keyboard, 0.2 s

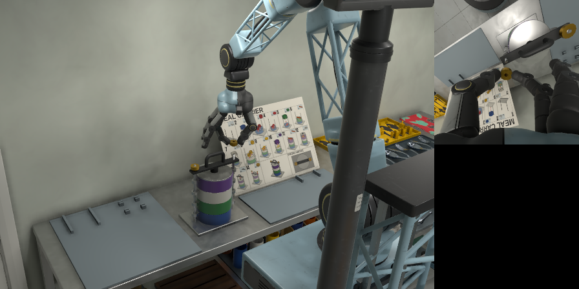R 71 696 1428, 0 100 0, -100 0 -4, 21, tips 0 -24 175, 30 95 176, 0 20 177, -30 95 176. Base. Camera 972, 1 45 89, 100 -2 0

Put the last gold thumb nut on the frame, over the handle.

> a1 s2 x15
